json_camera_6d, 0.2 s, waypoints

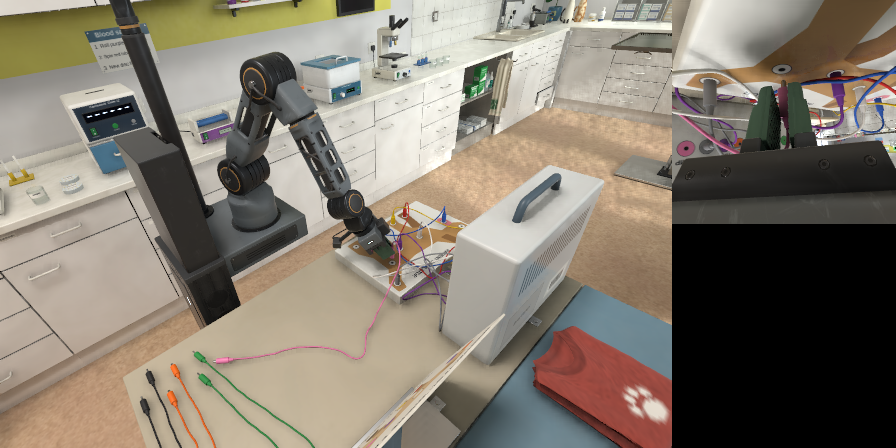R 138 73 939, 60 64 48, -3 -58 81, 11. Base. Camera 699, -8 -81 -58
{"arm": {"position": [0.138, 0.073, 0.939], "rotation": [-0.797, 0.503, 0.333, -0.026, -0.581, 0.814], "gripper": 0.011}, "base": [0.000, 0.000, 0.000]}

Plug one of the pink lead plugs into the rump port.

{"arm": {"position": [0.139, 0.079, 0.942], "rotation": [-0.797, 0.503, 0.333, -0.027, -0.581, 0.813], "gripper": 0.000}, "base": [0.000, 0.000, 0.000]}
